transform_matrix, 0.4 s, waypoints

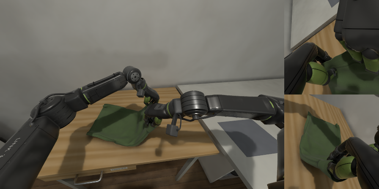R 374 -80 941, 7 7 -100, 65 76 10, 0, tips 17 47 121, 19 60 126, 5 54 124, -13 51 122, -27 53 109. L 491 -94 931, 0 10 -99, -12 99 10, 0, tips 16 -45 122, 19 -61 126, 3 -55 124, -13 -52 122, -28 -54 109. Base. Head -6 38. Camera 109 -11 1325, 79 -8 -61, -11 -99 0
right matrix: -0.760 0.647 0.068 0.374 0.650 0.756 0.071 -0.080 -0.006 0.099 -0.995 0.941; gripper: 0.000; thumb: 0.017 0.047 0.121; index: 0.019 0.060 0.126; middle: 0.005 0.054 0.124; ring: -0.013 0.051 0.122; little: -0.027 0.053 0.109
left matrix: -0.993 -0.120 -0.004 0.491 -0.120 0.988 0.101 -0.094 -0.008 0.101 -0.995 0.931; gripper: 0.000; thumb: 0.016 -0.045 0.122; index: 0.019 -0.061 0.126; middle: 0.003 -0.055 0.124; ring: -0.013 -0.052 0.122; little: -0.028 -0.054 0.109
base: 0.000 0.000 0.000
head: -0.107 0.655

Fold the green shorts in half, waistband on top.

right matrix: -0.779 0.626 0.037 0.385 0.627 0.778 0.043 -0.025 -0.001 0.057 -0.998 0.971; thumb: 0.019 0.066 0.111; index: 0.020 0.040 0.118; middle: 0.005 0.048 0.121; little: -0.027 0.052 0.109
left matrix: -0.997 -0.074 0.001 0.503 -0.074 0.996 0.057 -0.046 -0.006 0.057 -0.998 0.962; thumb: 0.018 -0.067 0.110; index: 0.019 -0.040 0.118; middle: 0.004 -0.049 0.121; ring: -0.013 -0.053 0.122
